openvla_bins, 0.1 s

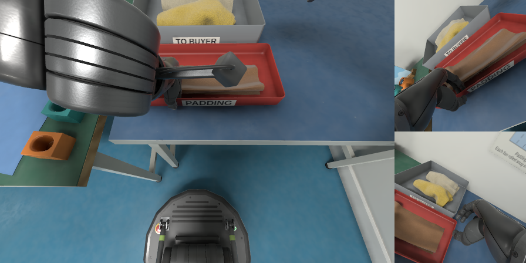R 180 -234 218, -21 38 90, -1 -92 38, 26, tips 15 26 124, 24 68 125, 6 67 125, -10 40 66, -21 39 60. L -55 -74 329, 0 38 92, 1 92 -38, 9, tips 15 -34 124, 24 -57 125, 6 -58 125, -10 -40 66, -21 -39 59. Base. Head 0 45. Camera 1083, 0 -39 -92

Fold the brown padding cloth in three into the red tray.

128 128 128 128 128 128 69 128 128 128 128 128 128 128 128 128 128 128 128 128 128 128 128 128 128 128 128 128 4 128 126 128 128 129 128 128 129 128 128 128 128 128 128 128 128 128 128 128 128
